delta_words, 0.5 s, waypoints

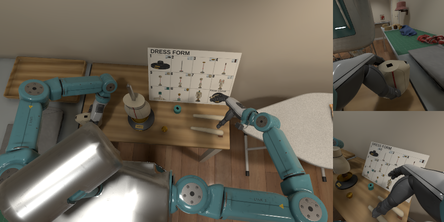R 204 874 294, -57 82 -6, -11 0 99, 96, tips 15 -12 123, 24 106 124, 6 106 125. L -377 1001 309, -57 82 -4, -7 0 100, 68, tips 15 -5 125, 24 -87 125, 6 -89 125. Base. Camera 1095, -1 95 33, 100 1 0

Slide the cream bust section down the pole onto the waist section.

R right 0t500500500i500500500m500500500 L right 23 up 114 near 3 ccw 33 close 14t501478499i499510500m500512499 B500500500
